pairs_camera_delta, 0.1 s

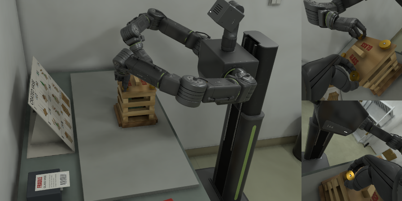R -24 -132 1596, -5 85 52, 73 39 -56, 23, tips 12 23 105, 20 58 106, 5 58 106, -8 34 55, -18 33 50. L -112 -58 1466, -5 85 52, 14 53 -84, 24, tips 10 -20 104, 21 -57 106, 6 -57 105, -8 -36 47, -18 -35 43. Base. Camera 1788, 5 -85 -53

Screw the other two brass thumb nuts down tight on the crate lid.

R: position x=+0 y=+0 z=+0 rotation rx=-0.1 ry=+13.1 rz=+8.3 grip=-16 thumb thumb_x=+1 thumb_y=+6 thumb_z=-2 index index_x=-1 index_y=-7 index_z=-1 middle middle_x=+0 middle_y=-7 middle_z=-2 ring ring_x=+0 ring_y=+0 ring_z=+0 little little_x=+0 little_y=+0 little_z=+0 | L: position x=+0 y=-3 z=-2 rotation rx=+1.7 ry=-28.3 rz=-17.8 grip=+7 thumb thumb_x=+1 thumb_y=+4 thumb_z=+0 index index_x=+0 index_y=-6 index_z=+0 middle middle_x=+0 middle_y=-4 middle_z=+0 ring ring_x=+0 ring_y=+0 ring_z=+1 little little_x=+0 little_y=+0 little_z=+1 | base forward=+0 left=+0 turn_left=+0.0
